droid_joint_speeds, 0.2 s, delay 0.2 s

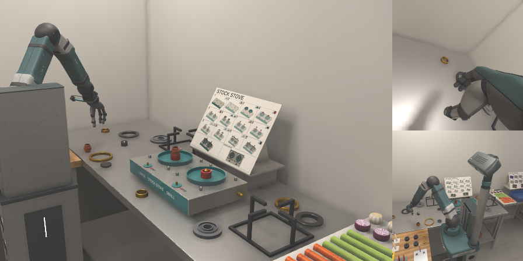R joints 53 30 114 0 1, 407 -435 125, 1 0 -100, 59 -81 0, 52, tips 15 13 125, 24 80 126, 6 81 126. Torso joints 684. Base. Camera -1542 286 695, 79 -55 -29, -57 -82 1

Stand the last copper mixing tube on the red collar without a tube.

[0.00, -0.07, 0.62, -0.55, 0.00, 0.45, 0.000, 0.000, 0.000, 0.000, 0.000, 0.000, 0.000, 0.000, 0.000, 0.000, 0.000, 0.000, 0.00]
